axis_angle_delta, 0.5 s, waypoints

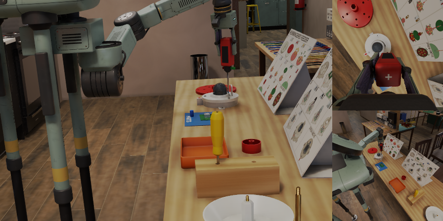R 638 440 1025, 10 14 -98, 87 -49 2, 41. Base. Camera 490 -1420 1291, -5 96 -26, 100 4 -6

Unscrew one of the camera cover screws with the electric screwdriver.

position: 0.3 -0.3 -1.8; rotation: 0.92 -0.18 -0.36 0.1; gripper: 3.0
base: 0.0 0.0 0.0
